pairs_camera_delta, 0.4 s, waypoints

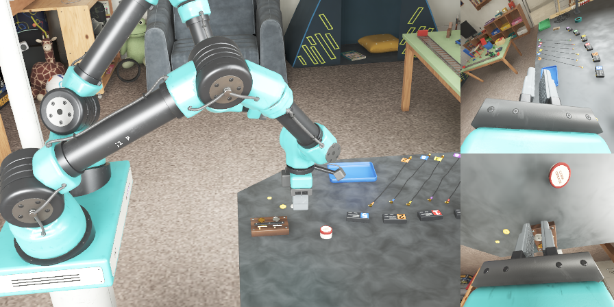R 184 130 1487, 6 89 46, -4 46 -89, 17. L 151 -144 1581, 98 5 17, 4 87 -49, 12. Camera 891, -7 -88 -46

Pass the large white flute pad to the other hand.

R: position x=-21 y=-22 z=-12 rotation rx=-0.2 ry=+4.7 rz=+4.2 grip=-3 | L: position x=-30 y=+77 z=-31 rotation rx=+21.7 ry=+2.8 rz=+1.4
